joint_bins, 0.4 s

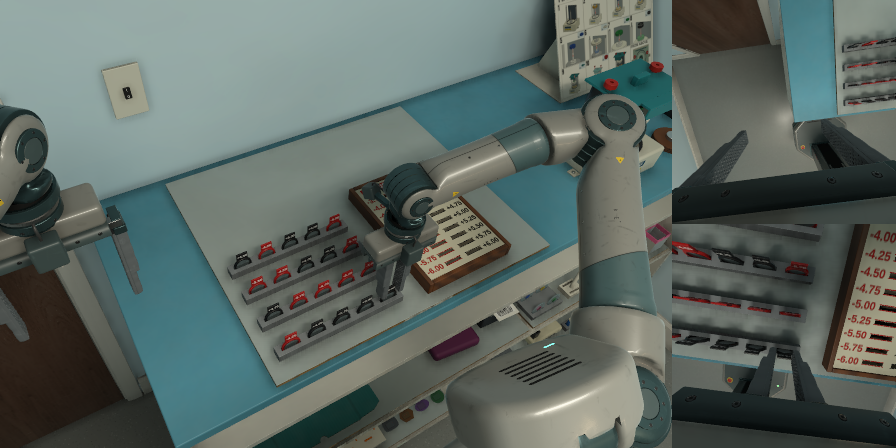R joints 117 42 -108 127 -74 79 -99, 467 -177 62, 0 0 -100, -1 -100 0, 27. L joints 151 45 -122 97 -49 101 -136, 501 319 327, 0 0 -100, 0 -100 0, 128. Torso joints 617. Base. Camera 21 271 917, 55 -38 -74, -52 -85 5

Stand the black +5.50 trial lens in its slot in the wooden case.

131 128 131 126 133 131 126 0 128 128 128 128 128 128 128 255 128 128 128 128
